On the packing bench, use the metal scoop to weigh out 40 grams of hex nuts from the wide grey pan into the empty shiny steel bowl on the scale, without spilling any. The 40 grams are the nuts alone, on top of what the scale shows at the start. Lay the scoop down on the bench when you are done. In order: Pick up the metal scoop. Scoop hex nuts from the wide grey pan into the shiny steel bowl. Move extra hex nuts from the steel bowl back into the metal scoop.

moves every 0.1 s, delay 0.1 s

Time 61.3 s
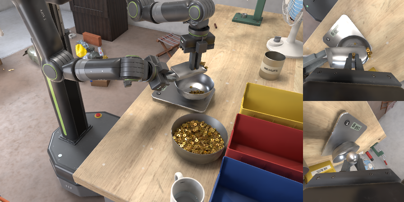C540 R520634442561553559464452580018e420619437 L540631450500600500595500530008e489593501

L499499502
hold
hold
hold
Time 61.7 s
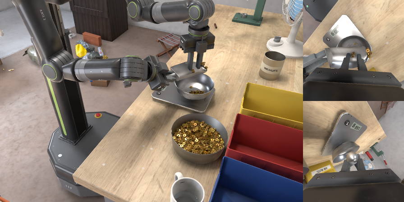C540 R519634442561553559464452580018e420619437 L540630451500600500595500530021e489593501

hold
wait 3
R498500501
R493503498499500502500
R487506495498500503500
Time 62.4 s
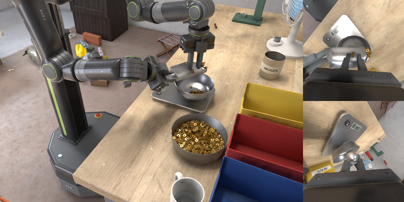C540 R519634442561553559464452580018e419619437 L540631451500600500595500530021e489593501

R479507491498500503500
R472506487499500502500
R466503483500500501500
R463501480 L499499501500500500522
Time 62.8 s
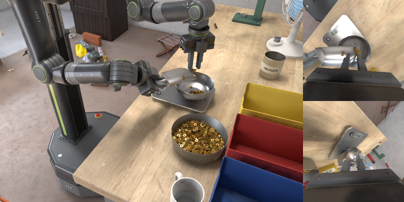C540 R509637436559557558466453581018e412620434 L540630451500600500595500530021e489593501

R462501479
R464501481
R470500484
R478499489
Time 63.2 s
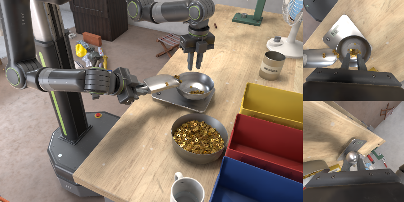C540 R493638427558557558466452581018e396618425 L540630450500600500595500530028e489593501

R488499495
hold
hold
hold
